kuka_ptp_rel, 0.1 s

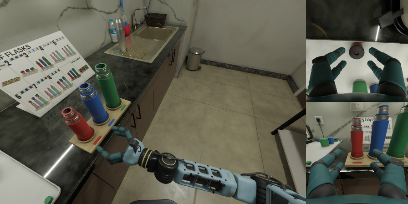R joints 20 28 -73 120 -34 -15 150, 339 153 937, 43 90 0, 90 -43 0, 69, tips 19 -42 131, 19 43 132, -19 42 131, -19 -43 132. L joints 94 144 -94 96 -93 89 20, 48 667 914, 0 0 -100, 37 93 0, 53, tips 19 34 131, 19 -34 131, -19 -35 131, -19 35 131. Torso joints 671. Base. Camera 130 0 1370, 68 -2 -73, -3 -100 0

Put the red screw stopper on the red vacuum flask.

R: GRIP(68.8)
L: PTP_REL {A1 0.37, A2 -0.01, A3 -1.52, A4 -0.08, A5 -0.41, A6 -1.26, A7 0.04}
L: GRIP(43.9)
L: SET_thumb({thumb_x 0.0, thumb_y -2.5, thumb_z 0.0})
L: SET_index({index_x 0.0, index_y 2.5, index_z 0.0})
L: SET_middle({middle_x 0.0, middle_y 2.6, middle_z 0.0})
L: SET_ring({ring_x 0.0, ring_y -2.7, ring_z 0.0})
